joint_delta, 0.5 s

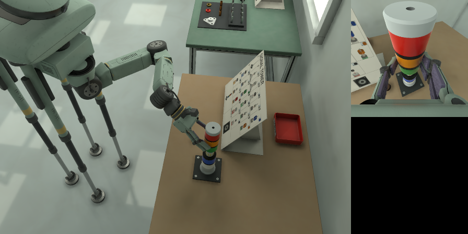R joints -67 89 76 127 132 72 -62, 805 19 217, 84 -3 -55, -4 -100 0, 54. Torso joints 616. Base. Camera 1019 -577 1147, -32 53 -78, 87 49 -2

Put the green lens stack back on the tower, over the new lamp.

R495486522506526492494493 T499 B500500500
